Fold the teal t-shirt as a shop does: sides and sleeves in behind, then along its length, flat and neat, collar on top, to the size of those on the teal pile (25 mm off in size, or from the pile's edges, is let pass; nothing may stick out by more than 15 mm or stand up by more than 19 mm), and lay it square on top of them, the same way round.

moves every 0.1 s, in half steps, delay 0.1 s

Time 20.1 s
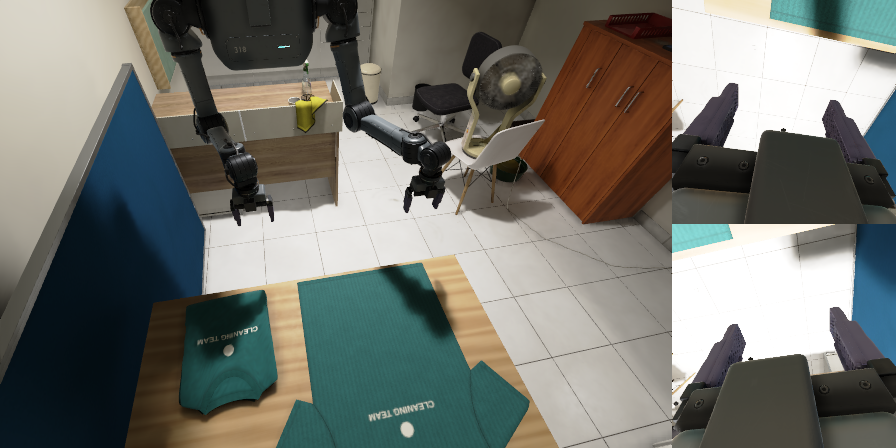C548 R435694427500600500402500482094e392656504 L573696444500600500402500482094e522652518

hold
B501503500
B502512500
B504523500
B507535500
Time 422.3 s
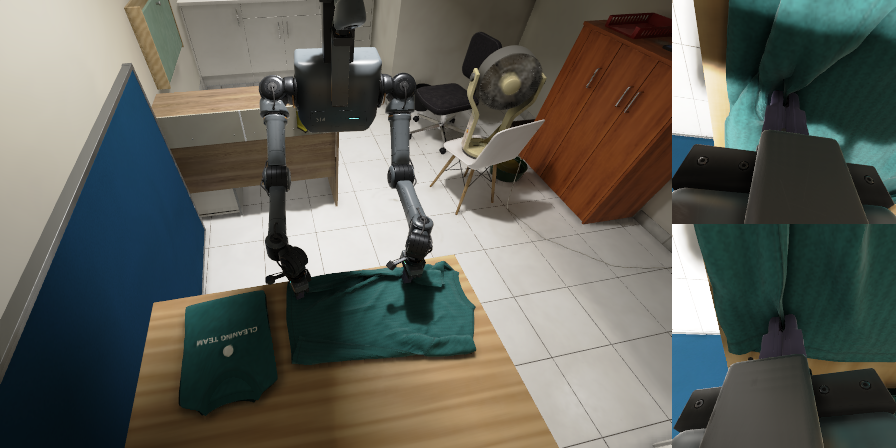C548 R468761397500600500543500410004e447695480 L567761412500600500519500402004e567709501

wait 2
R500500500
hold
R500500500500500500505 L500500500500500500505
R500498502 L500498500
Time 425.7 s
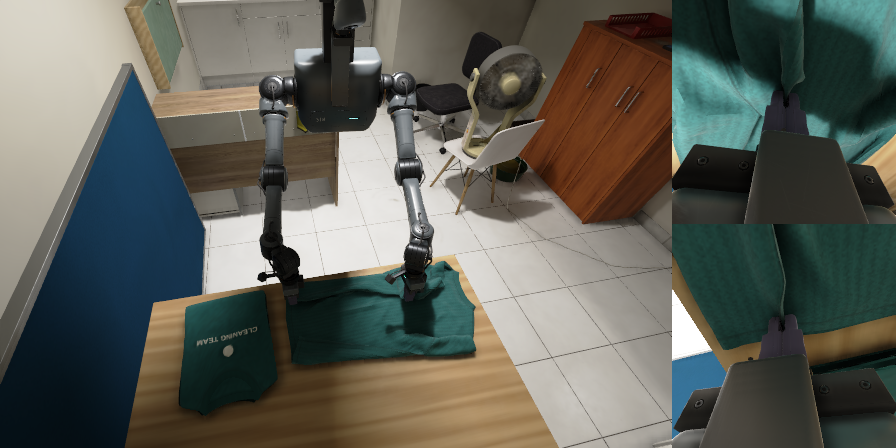C548 R463759389502600491518491402005e444694479 L565757391503599485518485403005e569693488

hold
hold
hold
L501504496500500500514
L502508489500500500532
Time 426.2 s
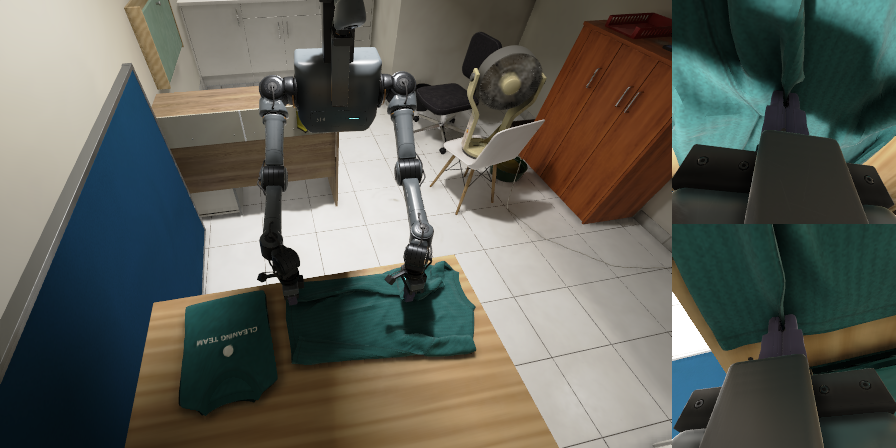C548 R463759389502600491518491402005e444694479 L565758391503599485518485403005e569693488

L502504481
L504500479
L505492483
L504488489
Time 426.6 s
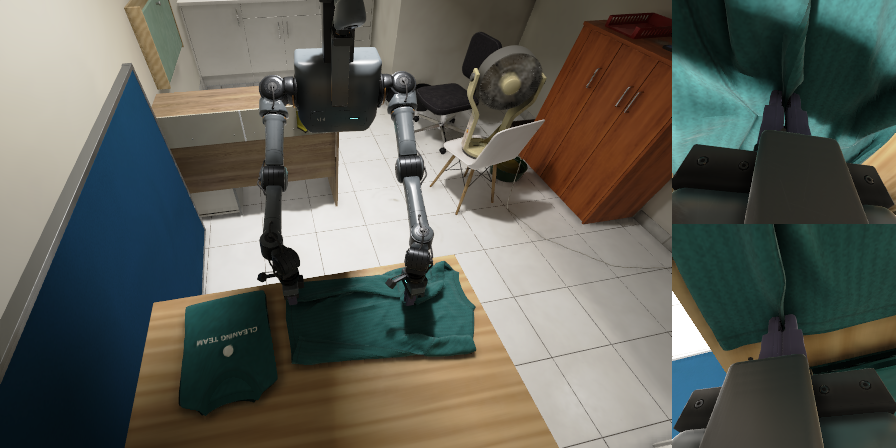C548 R463759389502600491518491402005e444694479 L565759387503599485518485403014e568685483

L501488494
L501486496
L501476494
L503468493
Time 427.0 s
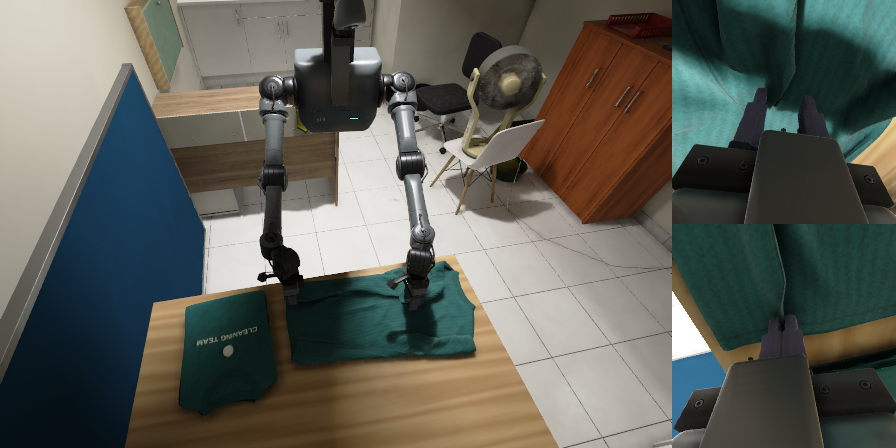C548 R463759389502600491518491402005e444694479 L566756386503599485518485403037e568681481

L503468495
L504474499
L507480503502502500500
L513482505
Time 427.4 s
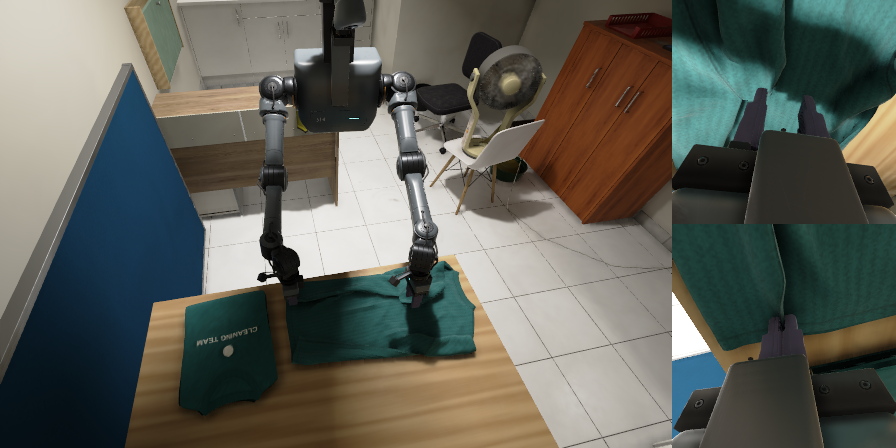C548 R463759389502600491518491402005e444694479 L566749384503599485518485403037e569681482

L522482508502500502500
L527484513
L532486516502500500500
L539490519502500500503
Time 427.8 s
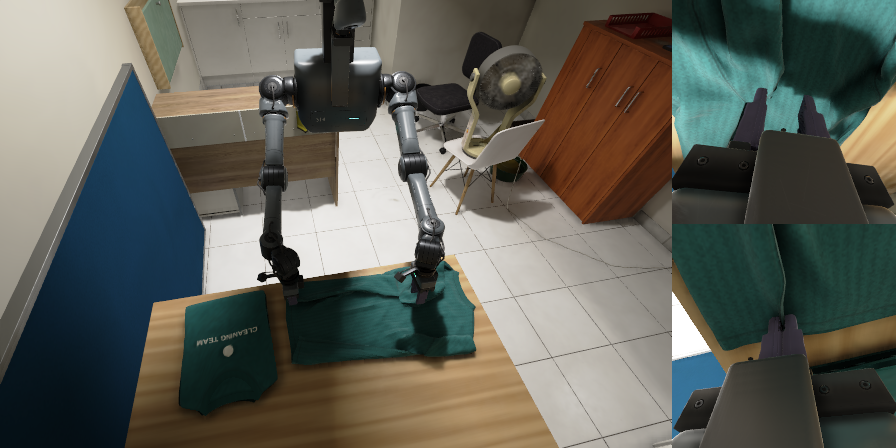C548 R463759389502600491518491402005e444694479 L571745386502599486518486403037e571684483

L546490523502500502500
L548490527e524520516
L553494530504500499500e524520516
L557496531e520524518
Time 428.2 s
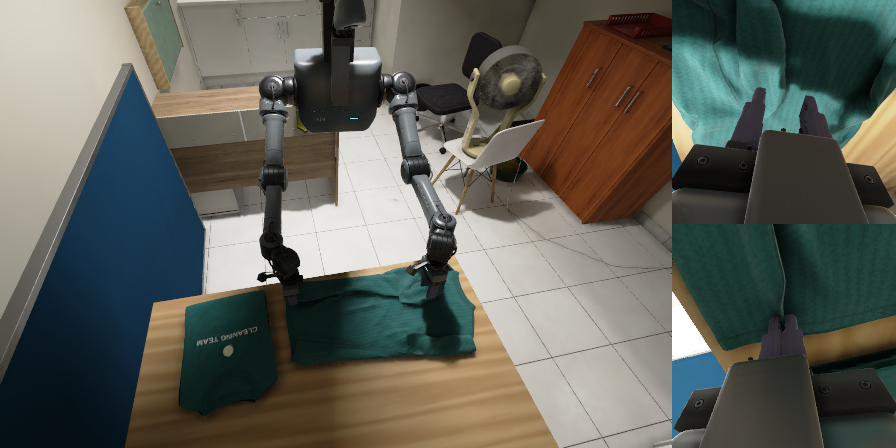C548 R463759389502600491518491402005e444694479 L580743391502599487518487402040e576690487

L552498532e516524519
L547498529e516520517
L533498522502500502500e510512510
L521500514
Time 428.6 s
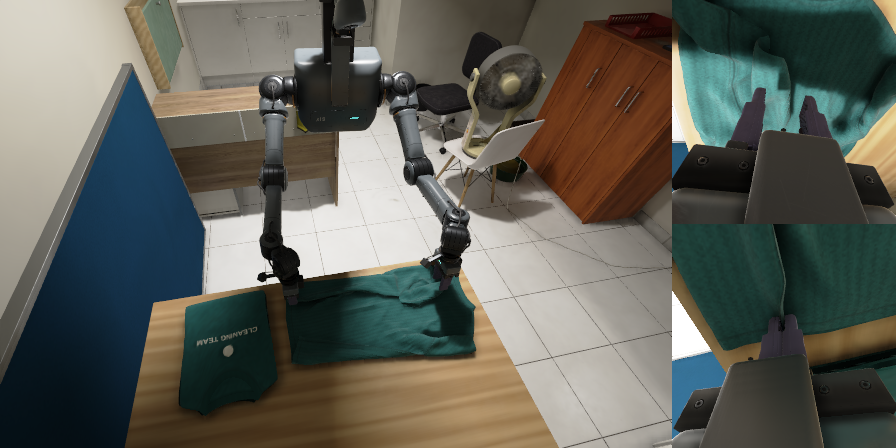C548 R463759389502600491518491402005e444694479 L592742398502599489518489402040e580695491

L509500506
hold
hold
L498502498500500500503
L496506499500500500510
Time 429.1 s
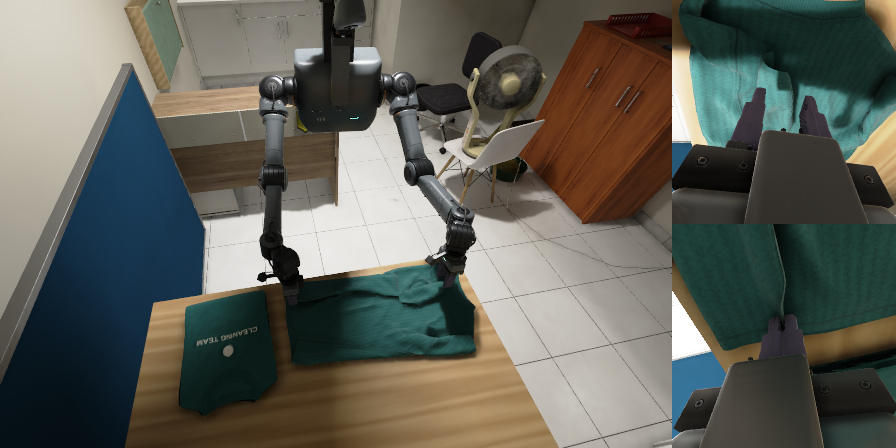C548 R463759389502600491518491402005e444694479 L595742400502599490518490402040e581696492

L494512499
L490518500500500500518
L490522500
L489524498500500500519
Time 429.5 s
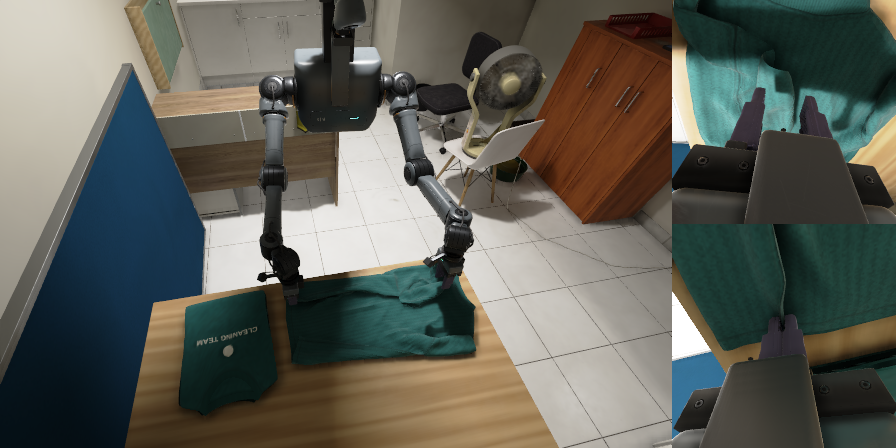C548 R463759389502600491518491402005e444694479 L594744400502599490518490402047e580696492

L493524497
L496522499
L496522501
L496524501
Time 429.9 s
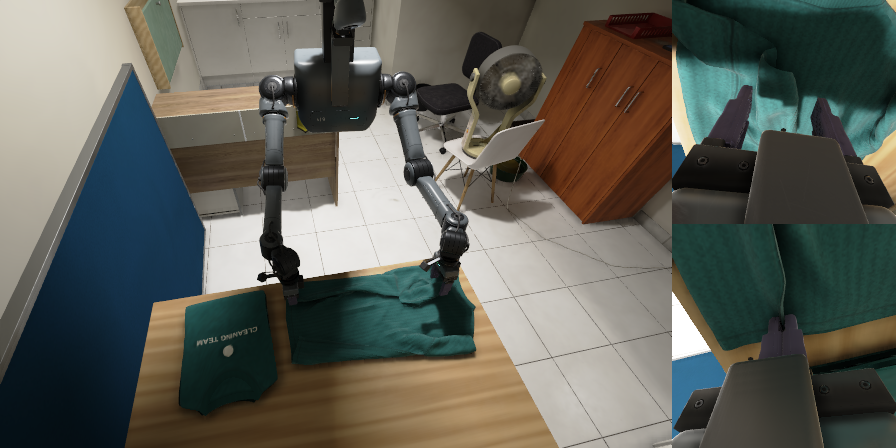C548 R463759389502600491518491402005e444694479 L592750399502599490518490402066e580697492

L498524498
L500524498
L500522498
L498520500
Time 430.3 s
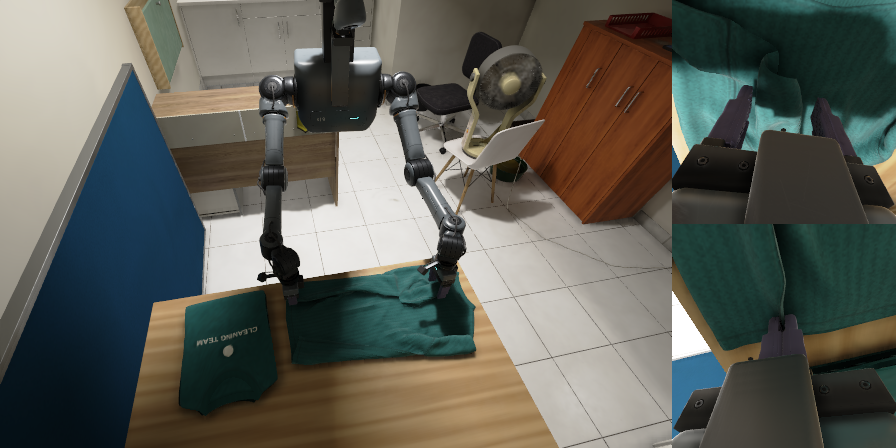C548 R463759389502600491518491402005e444694479 L591755399502599490518490402066e581697493

L498516500
L500510500
hold
L500500500
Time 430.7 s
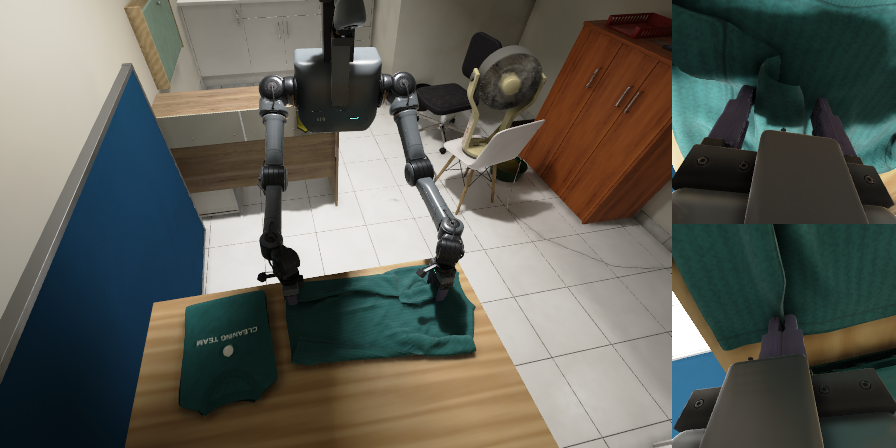C548 R463759389502600491518491402005e444694479 L591759399502599490518490402066e581697493

L500500500500500500495
hold
hold
hold
hold
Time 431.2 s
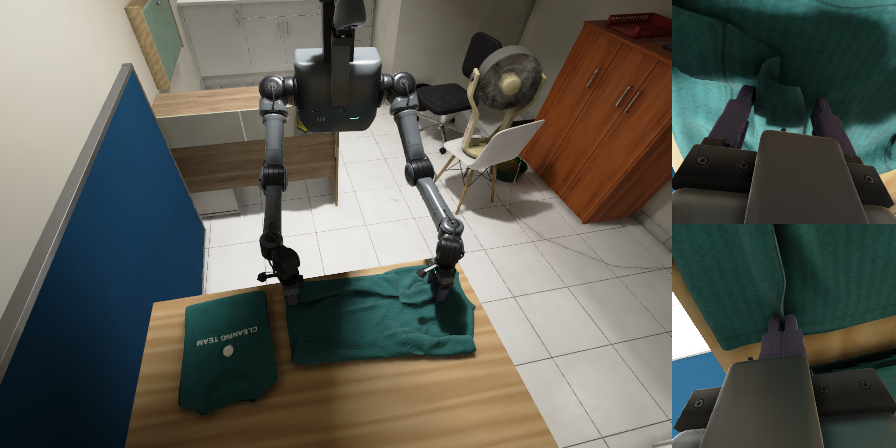C548 R463759389502600491518491402005e444694479 L591759399502599490518490402061e581697493

hold
L498500500500500500495
hold
L500500500500500500497
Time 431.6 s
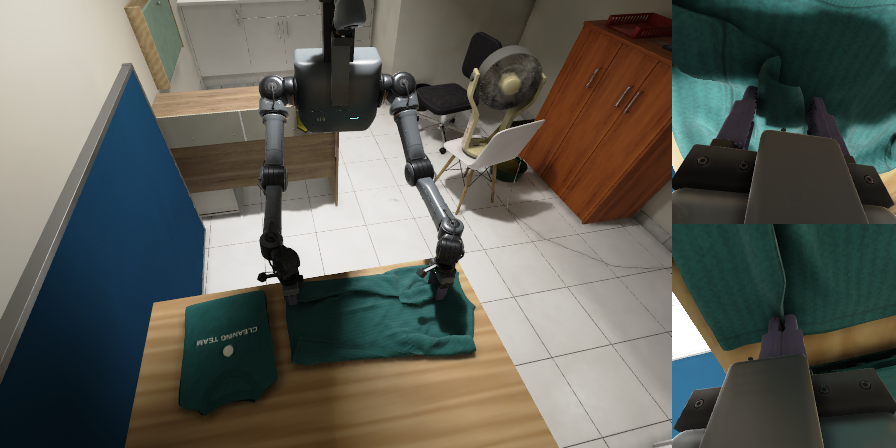C548 R463759389502600491518491402005e444694479 L591759399502599490518490402056e581697493

L500500500500500500495
L500500500500500500495
L500500500500500500495
hold
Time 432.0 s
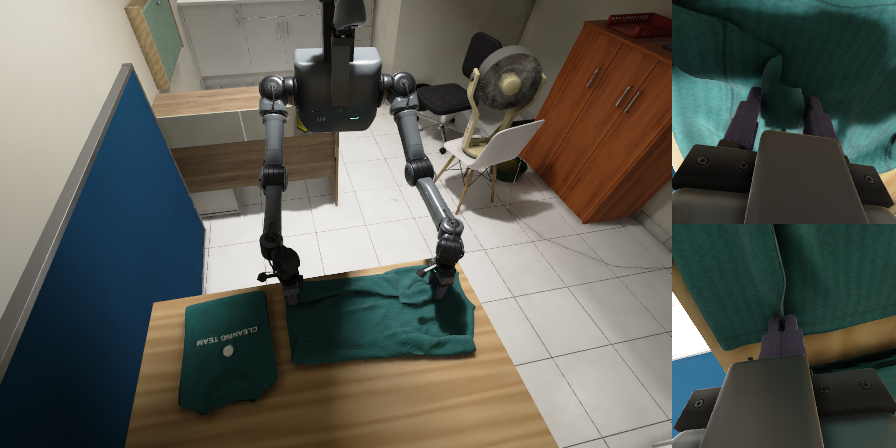C548 R463759389502600491518491402005e444694479 L591759399502599490518490402046e581697493

hold
hold
L500500500500500500495
hold
L500500500500500500497
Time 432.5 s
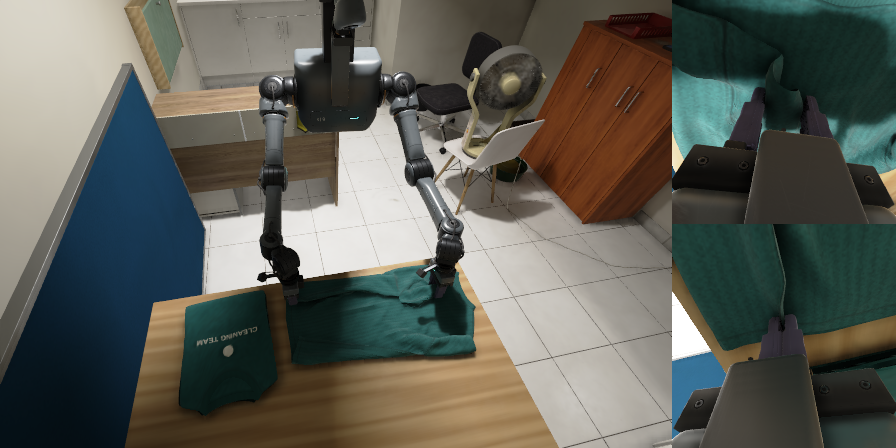C548 R463759389502600491518491402005e444694479 L591759399502599490518490402041e581697493

hold
L500500500500500500495
hold
hold
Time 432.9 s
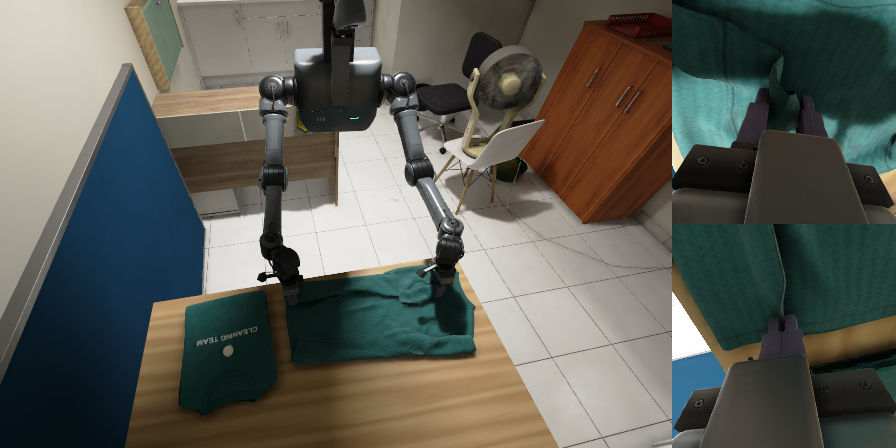C548 R463759389502600491518491402005e444694479 L591759399502599490518490402033e581697493

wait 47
L500500500500500500495
hold
hold
hold
L500500500500500500497
hold
hold
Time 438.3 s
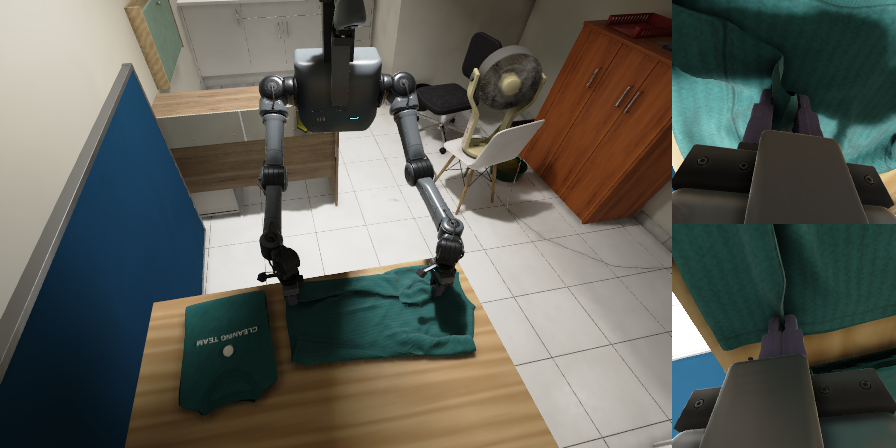C548 R463759389502600491518491402005e444694479 L591759399502599490518490402026e581697493

hold
L500500500500500500495
hold
L500500500500500500497
hold
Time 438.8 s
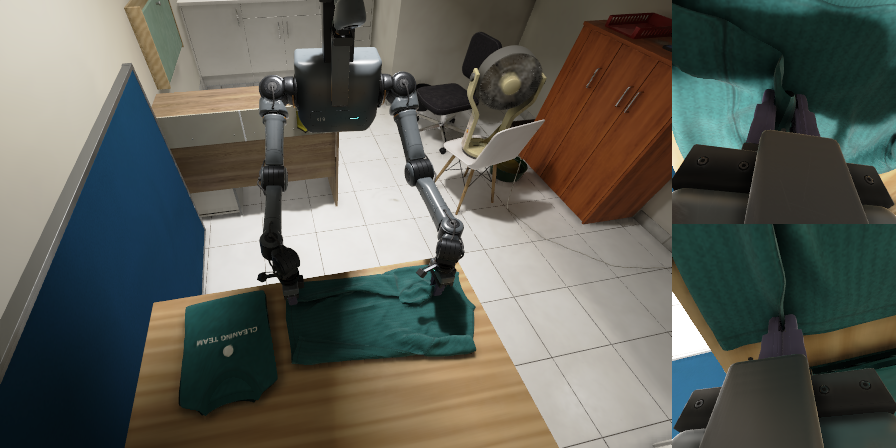C548 R463759389502600491518491402005e444694479 L591759399502599490518490402021e581697493

L500500500500500500495
hold
hold
hold
L500498500500500500496
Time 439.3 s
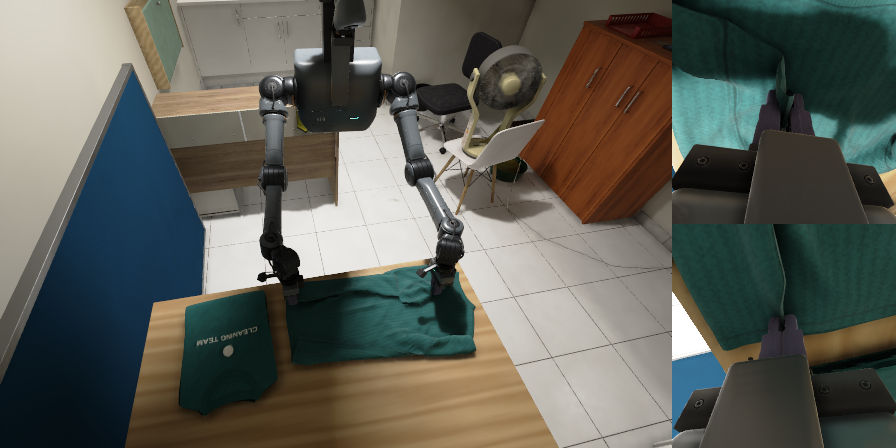C548 R463759389502600491518491402005e444694479 L591759399502599490518490402013e581697493

hold
L500500500500500500497
hold
hold
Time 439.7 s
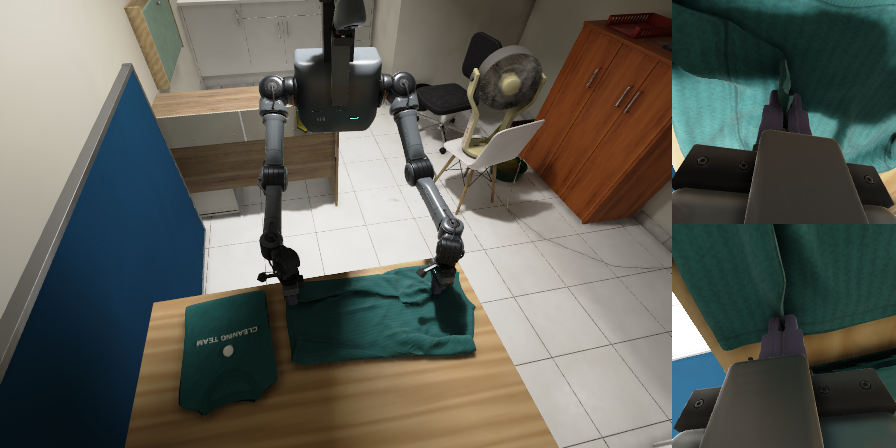C548 R463759389502600491518491402005e444694479 L591758399502599490518490402008e581697493

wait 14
L500496498
L500490498
L500484498498500498500
L500478500
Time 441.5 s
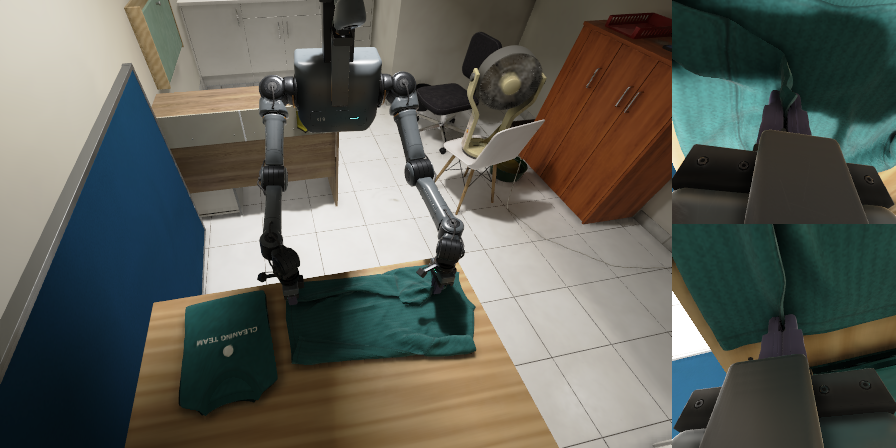C548 R463759389502600491518491402005e444694479 L591757399502599490518490402008e581697493

L500474502498500500500
L500470500498500500500
L500470500498500498500
L500470500496500499500
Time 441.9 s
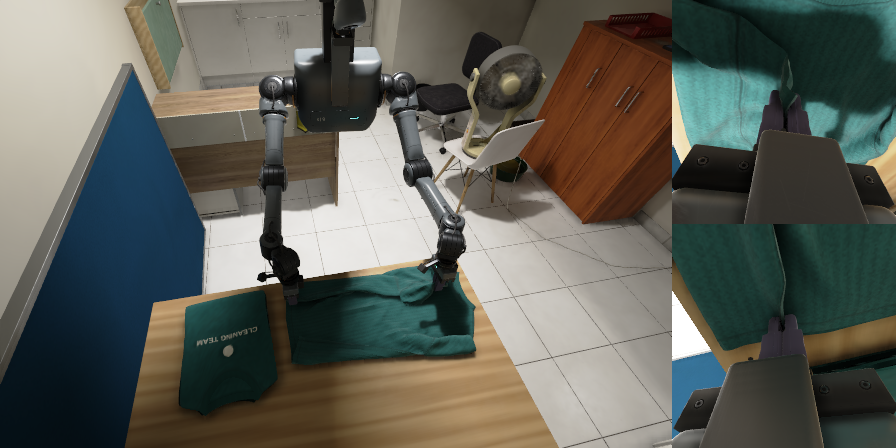C548 R463759389502600491518491402005e444694479 L591752399502599488518488402008e580698494

L500472500
L500470502498500500500
L500470502
L499472504498500498500
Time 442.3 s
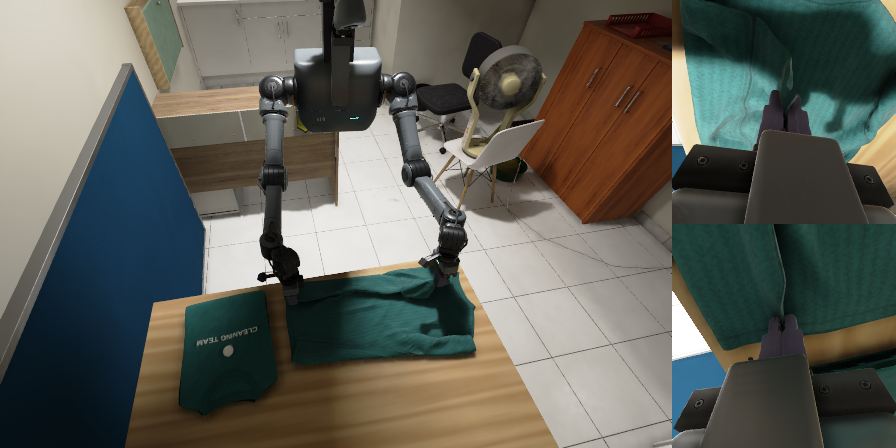C548 R463759389502600491518491402005e444694479 L591745399503599485518485403008e579700494

L499472504
L499476506498500500500
L499482504
L498490502
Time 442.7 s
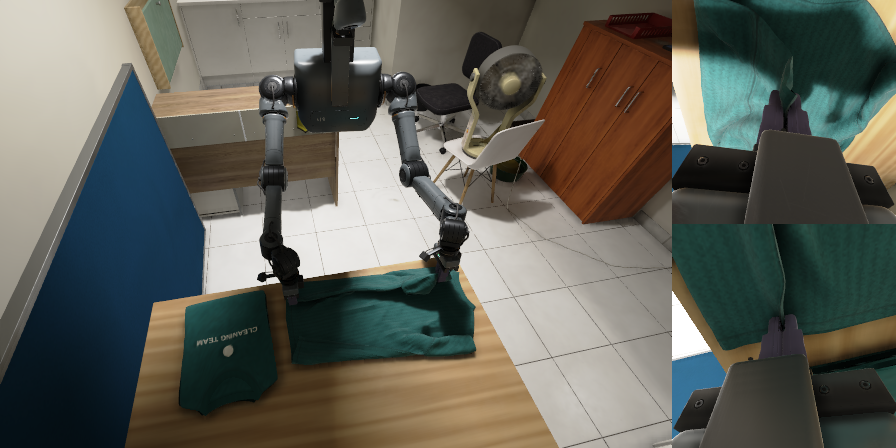C548 R463759389502600491518491402005e444694479 L591739400503599484518483403008e577701495

L500496500
hold
hold
hold
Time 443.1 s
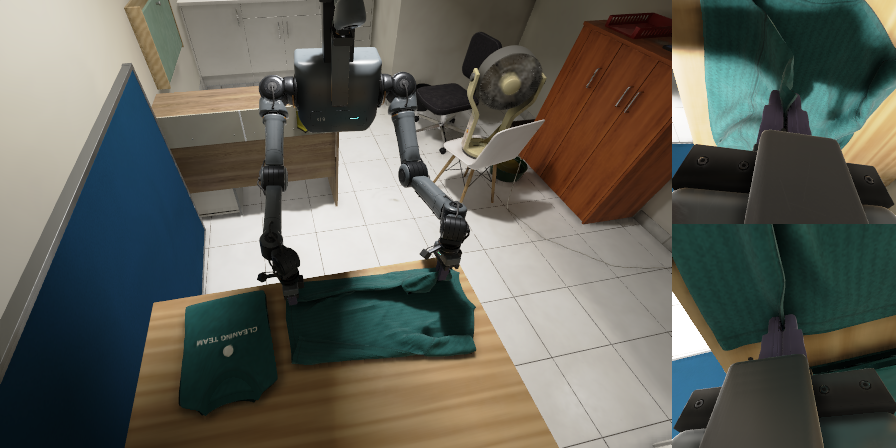C548 R463759389502600491518491402005e444694479 L591738401503599483518483403008e576701495

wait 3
R500496500498500500500 L498496502498500498500
R500494502496500499500 L499494506496500499500
R499492504496500499500 L498494509494500499500
R499488504494500499500 L498492511491500498500
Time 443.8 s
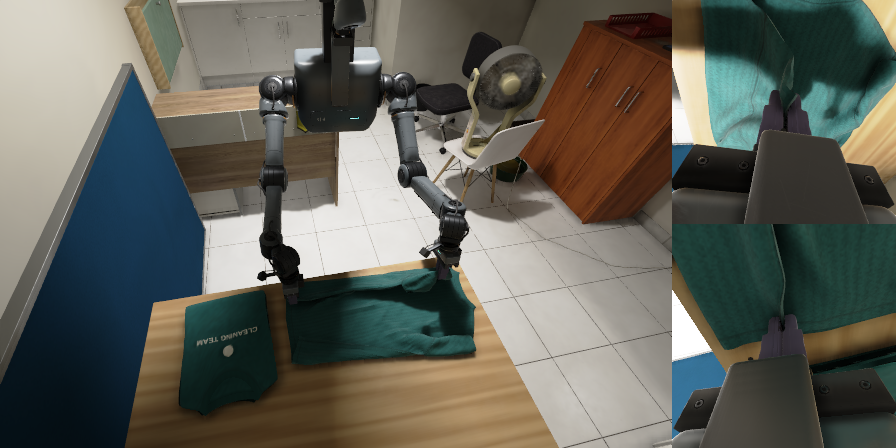C548 R463758389502599489518489402005e444695480 L591737401503598481518481403008e576702496

R499482504489500498500 L497486515489500498500
R498480509487500497500 L498484521487500498500
R497476513485500497500 L495484526483500497500
R497474515481500496500 L494482530481500496500
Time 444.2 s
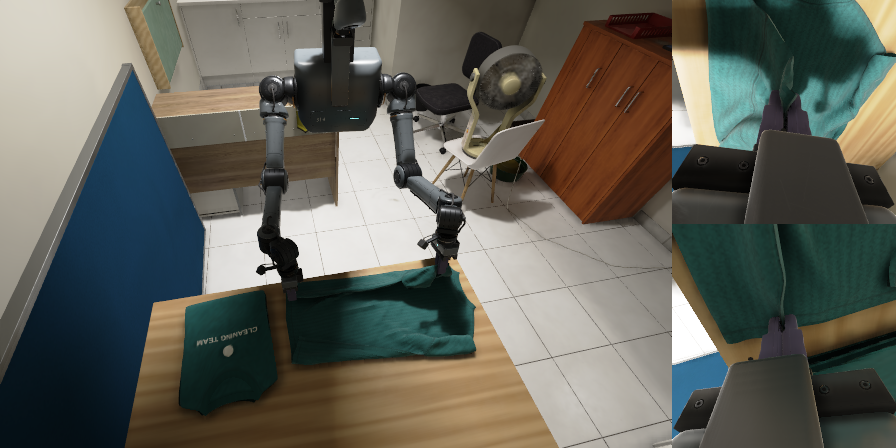C548 R462754391504598481518481404005e443702485 L590734405505596472517472406008e573708501

R495474517481500496500 L495482534479498496500
R496478519481500496500 L495486536479500496500
R496480519479500496500 L493490536476500495500e488536553
R494482522476500495500 L493492538476500495500e496536560
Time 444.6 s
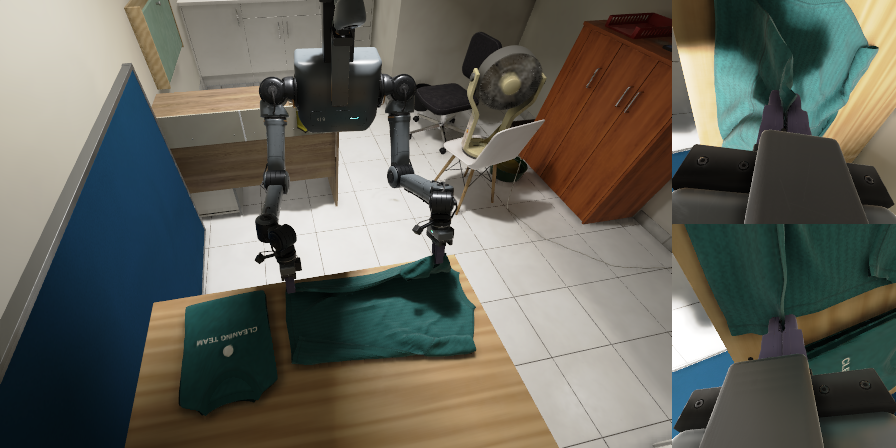C548 R461748395506594466517465408005e442712495 L589730413508590456516456412008e569717512

R493482526476500495500 L494494542476500495500
R494484530474500495500 L493494546476500495500
R494486532474500495500 L491496547476500495500
R492488532474500495500 L493496544474500495500
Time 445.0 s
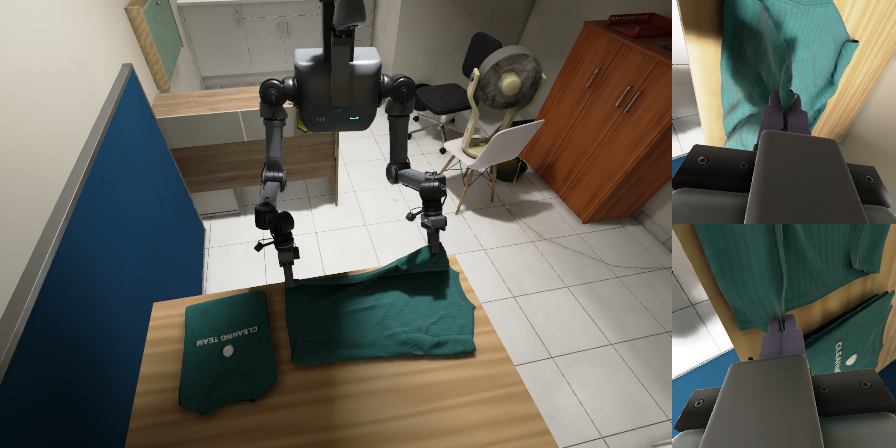C548 R460744401509585449515448416004e437720507 L588728423512580441514439422008e571725528

R492492532476500495500 L495498544474500495497
R495496534476498495500 L493498544475500497500
R495500534476498495500 L490502543479500496500e636464597
R493504534479500496500 L490508543481502498500e641442581
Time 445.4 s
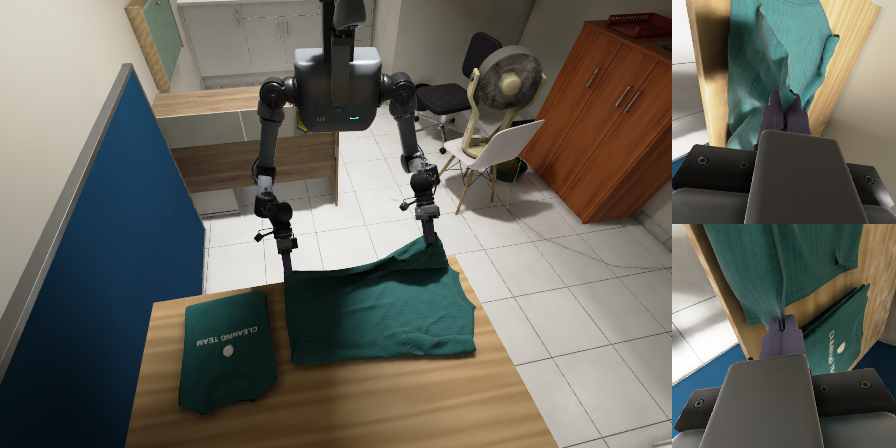C548 R458742408512574434514433427004e424725522 L586728433514567427512425435008e590727550

R493508534481500496500 L490514541481502498500e632426565
R493512534481500496500 L492518540481500498500e605426546
R492512532478500494500 L494524542483500497500e570442533
R492514530479500496500 L496526540483500497500e533468530
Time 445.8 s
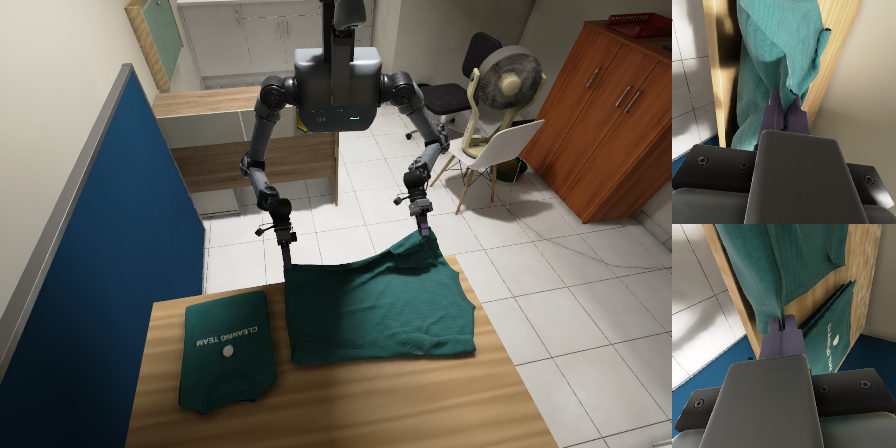C548 R457744416514563423511422438004e409724535 L584731442514556418510417445007e618713564

R491516528481500498500 L497526537483498495500e506490529
R493518526483500497500 L497526535485498495500
R492520522487500497500 L498532531487498497500
R494522520489500498500 L498536529487498498500
